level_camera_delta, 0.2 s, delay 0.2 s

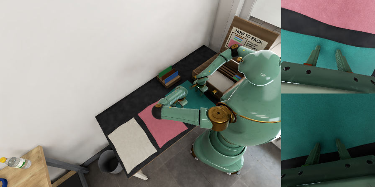R 281 1184 716, 0 100 0, -54 0 84, 43. L 111 1184 609, 0 100 -1, -53 1 85, 43. Base. Camera 1203, -16 83 54, 98 19 0

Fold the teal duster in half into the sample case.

R500505500 L500505500500500500500
